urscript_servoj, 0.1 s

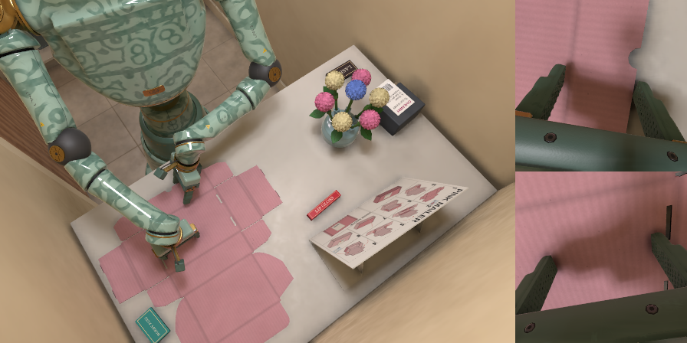R joints 55 0 -64 38 73 -88 46, 529 -77 15, 1 0 -100, 26 -96 0, 99. L joints 33 17 -70 95 52 -79 7, 373 -25 30, 22 -35 -91, -97 -15 -18, 72. Torso joints 439. Base. Camera 797 80 1148, -34 11 -94, 34 94 -1
servoj([0.9610, 0.0033, -1.1095, 0.6712, 1.2693, -1.5370, 0.7958]) # right
rq_move(24) # right
servoj([0.5833, 0.2962, -1.2243, 1.6610, 0.9109, -1.3722, 0.1218]) # left
rq_move(88) # left
set_torso([0.439])
set_base([0.000, 0.000, 0.0000])

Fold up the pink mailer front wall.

servoj([0.9549, -0.0149, -1.1148, 0.6167, 1.2611, -1.4998, 0.7502]) # right
rq_move(23) # right
servoj([0.5856, 0.3048, -1.2348, 1.6863, 0.8450, -1.3621, 0.1097]) # left
rq_move(93) # left
